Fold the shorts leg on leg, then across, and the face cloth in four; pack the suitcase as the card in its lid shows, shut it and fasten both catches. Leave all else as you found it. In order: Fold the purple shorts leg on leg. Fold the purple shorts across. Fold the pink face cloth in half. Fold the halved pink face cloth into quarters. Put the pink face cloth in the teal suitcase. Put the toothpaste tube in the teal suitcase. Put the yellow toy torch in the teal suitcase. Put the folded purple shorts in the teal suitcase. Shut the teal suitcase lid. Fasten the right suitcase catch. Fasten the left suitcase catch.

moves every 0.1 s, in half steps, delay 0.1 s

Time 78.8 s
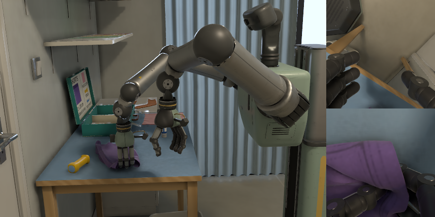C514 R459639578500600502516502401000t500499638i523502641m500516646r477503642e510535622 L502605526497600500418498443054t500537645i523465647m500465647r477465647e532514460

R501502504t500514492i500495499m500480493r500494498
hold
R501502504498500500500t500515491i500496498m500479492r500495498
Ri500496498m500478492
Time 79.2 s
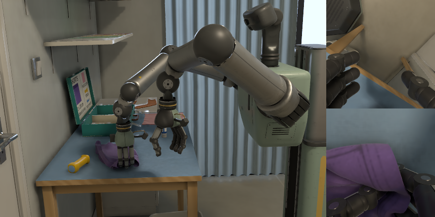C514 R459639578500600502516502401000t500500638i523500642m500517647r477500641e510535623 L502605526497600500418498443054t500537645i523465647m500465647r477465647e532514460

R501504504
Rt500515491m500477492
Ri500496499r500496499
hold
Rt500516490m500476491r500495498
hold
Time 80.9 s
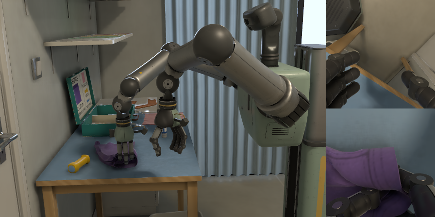C514 R459633580500600504515504401000t500503639i523495641m500518649r477494640e511532623 L502605526497600500418498443054t500537645i523465647m500465647r477465647e532514460

R499472510502500500500
R500472512502500500500t500516489m500472489
R500476512502500500500
R500478512502500500500
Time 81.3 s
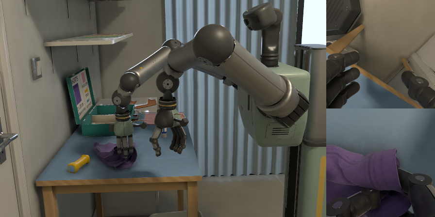C514 R458628582500600506515506401000t500503638i523495641m500518649r477493640e513529623 L502605526497600500418498443054t500537645i523465647m500465647r477465647e532514460

R500482512i500497498r500498499
R501490508
R501496504
hold
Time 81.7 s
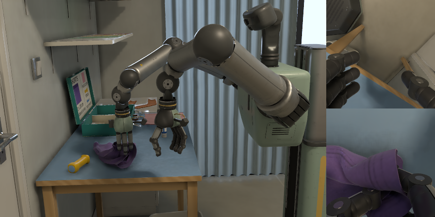C514 R458625583500600507515507401000t500504638i523494640m500518649r477492640e513527624 L502605526497600500418498443054t500537645i523465647m500465647r477465647e532514460

hold
R502502498
R503508494
R503514492
R503516490498500500500
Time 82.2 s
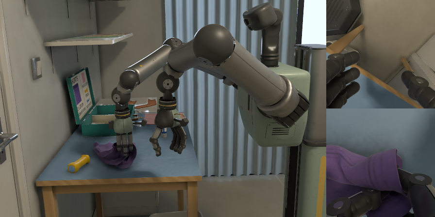C514 R458627582500600507515507401000t500504638i523494640m500518649r477492640e513528623 L502605526497600500418498443054t500537645i523465647m500465647r477465647e532514460

R503518490
R503518490498500502500
R503520490
R505520491498500500500i500498499
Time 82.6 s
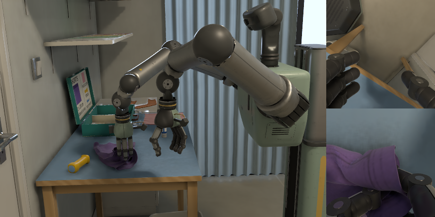C514 R458631580500600505515505401000t500504638i523494640m500518649r477492640e512530623 L502605526497600500418498443054t500537645i523465647m500465647r477465647e532514460

R503518492498500500500
R503516492
R505514495498500500500
R505512495
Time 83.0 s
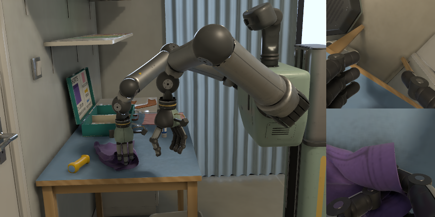C514 R459635578500600504515504401000t500504638i523494640m500518649r477492640e511533622 L502605526497600500418498443054t500537645i523465647m500465647r477465647e532514460

R502506498
hold
hold
R504498501t500515490
R504498499t500510493i500501500m500474490r500502501
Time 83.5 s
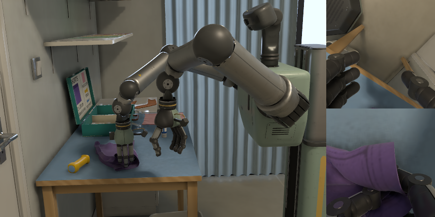C514 R459636578500600504515504401000t500504638i523494640m500518649r477492640e510534622 L502605526497600500418498443054t500537645i523465647m500465647r477465647e532514460

Rt500496502i500510504m500484495r500511505
R502500498t500481506i500520506m500495497r500521507
R502500498t500478507i500520506m500498497r500522506
R502498498t500478506i500517503m500499497r500519503
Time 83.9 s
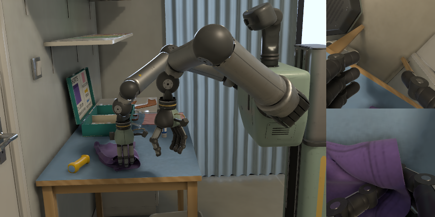C514 R459637577500600504515504401002t500496641i523507645m500516648r477506645e510534622 L502605526497600500418498443054t500537645i523465647m500465647r477465647e532514460

R503498496t500485503i500512501m500501498r500508501
R503498494t500496501i500502500m500500499r500501500
R505498495i500499500m500501501r500499500
R505496495t500499500i500500499m500504501r500502500
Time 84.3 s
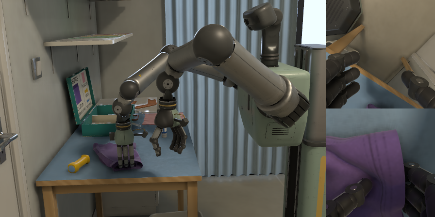C514 R459636576500600504515504401017t500480645i523519647m500515646r477517647e510535621 L502605526497600500418498443054t500537645i523465647m500465647r477465647e532514460

Ri500501500
R502496498t500499500i500501500m500502500r500501500
R502494500498500500500t500496500i500503501m500504500r500503500
R502492500t500499500i500501500m500501500r500501500
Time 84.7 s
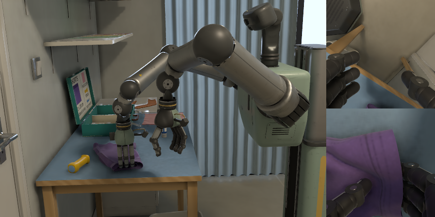C514 R459636575500600504515504401021t500480645i523519647m500519647r477519647e510535620 L502605526497600500418498443054t500537645i523465647m500465647r477465647e532514460

R502490502498500502500t500496500i500504500m500504500r500504500
R502488502498500502500t500499500i500501500m500501500r500501500
R502488502498500500500t500496500i500504500m500504500r500504500
R502490500498500500500t500499500i500501500m500501500r500501500
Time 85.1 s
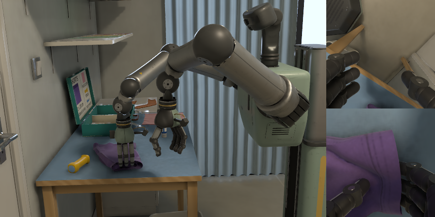C514 R459634576500600502515502401027t500477645i523522647m500522647r477522647e511534622 L502605526497600500418498443054t500537645i523465647m500465647r477465647e532514460

R502490500t500496500i500504500m500504500r500504500
R502490502498500500500t500499500i500501500m500501500r500501500
R501490504t500496500i500504500m500503500r500504500
R501490504t500499500i500501500m500501500r500501500
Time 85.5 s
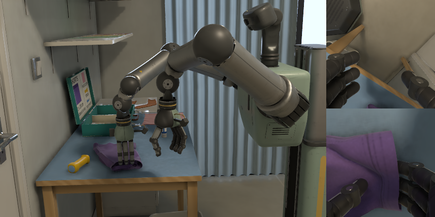C514 R459632576500600501515501401033t500474646i523524647m500525647r477525647e511533623 L502605526497600500418498443054t500537645i523465647m500465647r477465647e532514460

R502490502t500496500i500504500m500503500r500503500
R502490502t500494500i500506500m500506500r500506500
R501490504t500491500i500509500m500509500r500509500
R503492506498500500500t500491500i500509500m500509500r500509500
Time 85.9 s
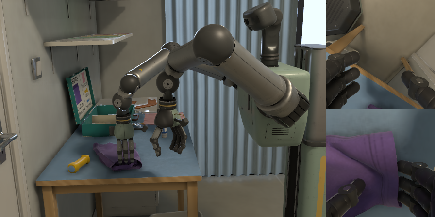C514 R459630576500600501515501401042t500469646i523530647m500529647r477529647e511532623 L502605526497600500418498443054t500537645i523465647m500465647r477465647e532514460

R503492504
R501492504e503494496
R501492504
R501492504
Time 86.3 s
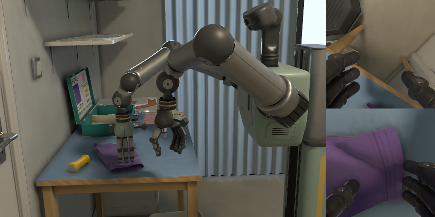C514 R459629577500600500515500401056t500462646i523537647m500536647r477536647e512531624 L502605527497600500418498443054t500537645i523465647m500465647r477465647e532514460

R502494502
R502494502
hold
hold
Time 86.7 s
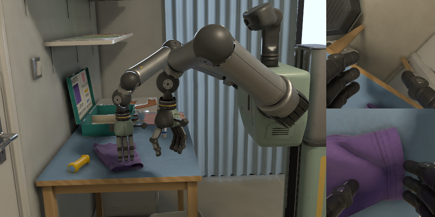C514 R459628577500600500515500401057t500462646i523537647m500537647r477537647e512530625 L502605526497600500418498443054t500537645i523465647m500465647r477465647e532514460

hold
R503500510
R501504520
R501506524
R503508523
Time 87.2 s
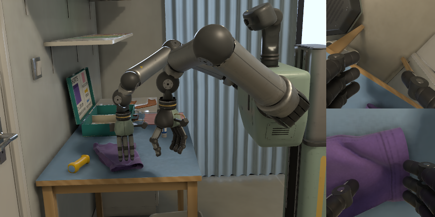C514 R459629580500600500515500401057t500462646i523537647m500537647r477537647e513530626 L502605526497600500418498443054t500537645i523465647m500465647r477465647e532514460

R502512516
R503516510
R503518506
R501520504
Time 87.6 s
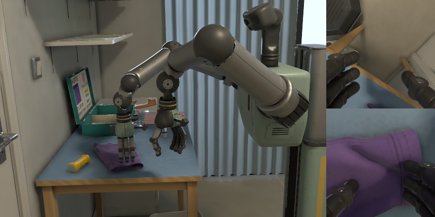C514 R459632583500600500515500401057t500462646i523537647m500537647r477537647e512531629 L502605527497600500418498443054t500537645i523465647m500465647r477465647e532514460

R502520502
R502518500
hold
hold
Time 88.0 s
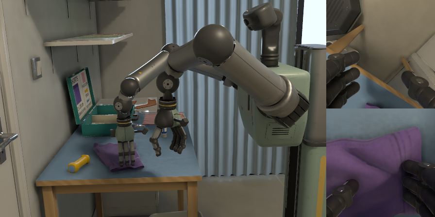C514 R459636583500600500515500401056t500462646i523537647m500536647r477537647e511534629 L502605527497600500418498443054t500537645i523465647m500465647r477465647e532514460

R502500502
hold
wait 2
R502500500
R502504500
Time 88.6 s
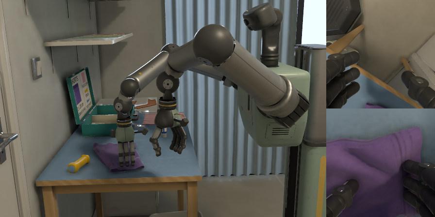C514 R459636583500600500515500401057t500462646i523537647m500537647r477537647e511534629 L502605526497600500418498443054t500537645i523465647m500465647r477465647e532514460

hold
hold
hold
R502502500
R502504500
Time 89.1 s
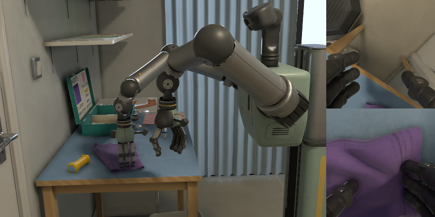C514 R459637583500600500515500401057t500462646i523537647m500537647r477537647e511534629 L502605526497600500418498443054t500537645i523465647m500465647r477465647e532514460

Rt500499499r500500499
hold
Ri500500499
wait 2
R502502500
R502506500m500501499
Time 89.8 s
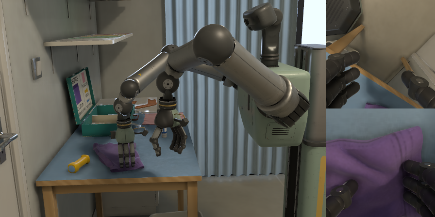C514 R459638583500600500515500401057t500461645i523537646m500537647r477537646e511535629 L502605526497600500418498443054t500537645i523465647m500465647r477465647e532514460

hold
Ri500500501r500501501
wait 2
R504506503m500501501
R502508502
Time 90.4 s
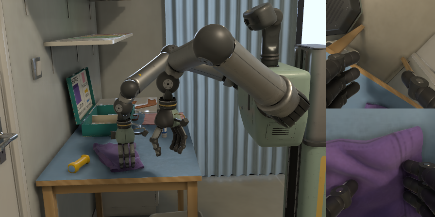C514 R459638583500600499515499401058t500461645i523537647m500537646r477537646e511535629 L502605527497600500418498443054t500537645i523465647m500465647r477465647e532514460

R502508500
hold
R502508500502500500500m500502501
Rt500500501
R504506503
R504500503
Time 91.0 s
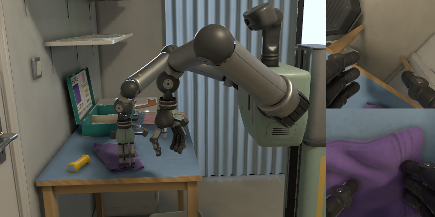C514 R459638583500600499515499401058t500461645i523537647m500537646r477537646e511535630 L502605527497600500418498443054t500537645i523465647m500465647r477465647e532514460

R502492500t500502500i500498500m500499500r500499500
R502486500t500505500i500495500m500495500r500495500
R502480498
R504484499t500505500i500495500m500495500r500495500
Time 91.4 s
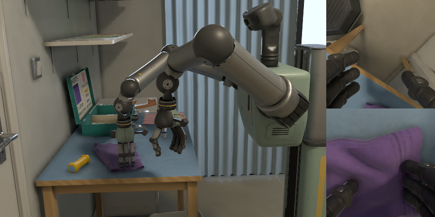C514 R459636583500600500515500401053t500464645i523535647m500535647r477535647e511534630 L502605526497600500418498443054t500537645i523465647m500465647r477465647e532514460

R505490495t500507498i500496499
R504494486t500520495i500490498m500490498r500490498e499496480
R505498480t500502500i500499500m500498500r500499500
R504502486t500496501m500501500r500501500
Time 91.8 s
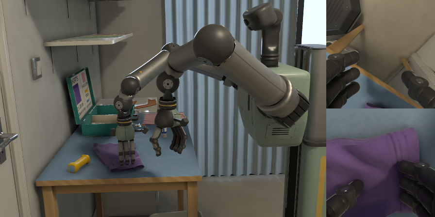C514 R459634581500600500515500401040t500472644i523529646m500529646r477530646e512533628 L502605527497600500418498443054t500537645i523465647m500465647r477465647e532514460

R503506492r500503501
R502510498
R502514500
R502512500
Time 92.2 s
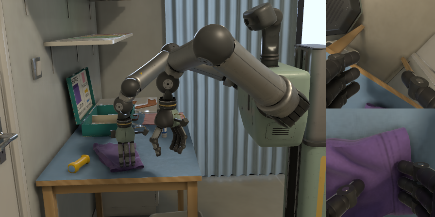C514 R460636579500600500515500401043t500469645i523530646m500530646r477530647e511534626 L502605526497600500418498443054t500537645i523465647m500465647r477465647e532514460

R502508500
R502508500
R502508500
hold
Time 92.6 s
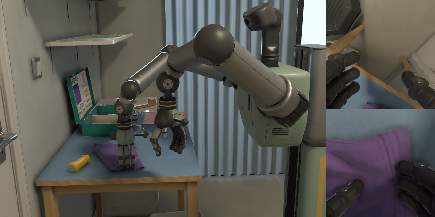C514 R460638579500600500515500401043t500468645i523530646m500530646r477530647e511535626 L502605526497600500418498443054t500537645i523465647m500465647r477465647e532514460

R502506502r500501500
Rm500501501
hold
Ri500499500r500500501
Rt500504499i500498500m500498500r500498500
Rt500511498i500495499m500495499r500495499
Rt500516496i500492499m500492499r500492499
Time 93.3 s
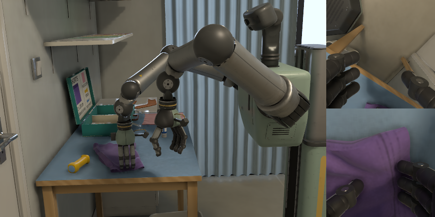C514 R460638579500600499515499401039t500471644i523528646m500528646r477528646e510535626 L502605526497600500418498443054t500537645i523465647m500465647r477465647e532514460

Rt500515496i500492499m500492499r500492499
Rt500511497i500492499m500492499r500492499
Rt500505499i500495499
Rt500500501i500498500m500498500r500498500
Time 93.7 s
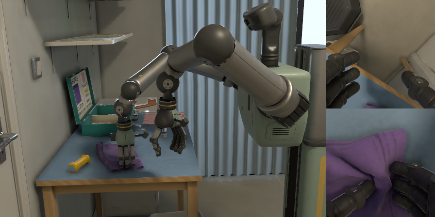C514 R459639579500600499515499401019t500484641i523521645m500521645r477521645e510535626 L502605526497600500418498443054t500537645i523465647m500465647r477465647e532514460

Rt500494503i500502501m500503501r500502501
Rt500490503i500505501m500505501r500505501
Rt500490503i500505501m500506502r500505502
Rt500491502i500505501m500506502r500505502
